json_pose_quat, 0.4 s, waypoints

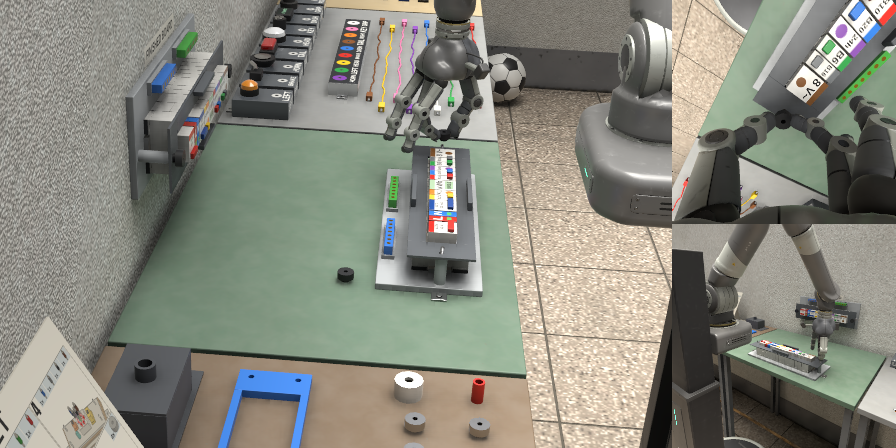R 363 -310 105, 0 0 -100, 83 55 0, 17, tips 0 -22 174, 30 94 176, 0 18 177, -30 95 176. Camera 417 1530 837, 7 -89 -45, -100 -9 4
{"arm": {"position": [0.363, -0.310, 0.105], "rotation": [0.000, -0.474, -0.881, -0.002], "gripper": 0.017, "thumb": [0.000, -0.022, 0.174], "index": [0.030, 0.094, 0.176], "middle": [0.000, 0.018, 0.177], "ring": [-0.030, 0.095, 0.176]}}

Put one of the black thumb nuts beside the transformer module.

{"arm": {"position": [0.364, -0.310, 0.101], "gripper": 0.003, "thumb": [0.000, 0.003, 0.164], "middle": [0.000, -0.019, 0.156]}}
